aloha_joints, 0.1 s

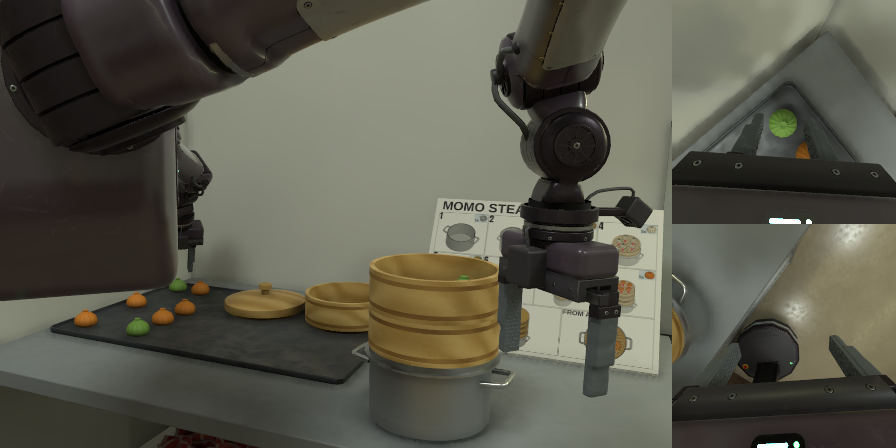R joints 113 39 -116 105 -74 14 154, 473 -176 183, 0 0 -100, 0 -100 0, 110. L joints 69 73 -124 18 -44 30 -29, 260 886 65, 0 36 -93, 100 1 0, 49. Torso joints 764. Base. Camera 61 -628 400, 37 92 -15, 93 -38 1
[1.204, 1.274, -2.170, 0.316, -0.762, 0.519, -0.505, 0.45, 1.980, 0.683, -2.031, 1.839, -1.299, 0.251, 2.688, 1.00, 0.764, 0.000, 0.000, 0.000]

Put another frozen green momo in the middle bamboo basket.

[1.217, 1.334, -2.137, 0.412, -0.722, 0.469, -0.590, 0.45, 1.981, 0.684, -2.031, 1.841, -1.299, 0.251, 2.690, 1.00, 0.764, 0.000, 0.000, 0.000]
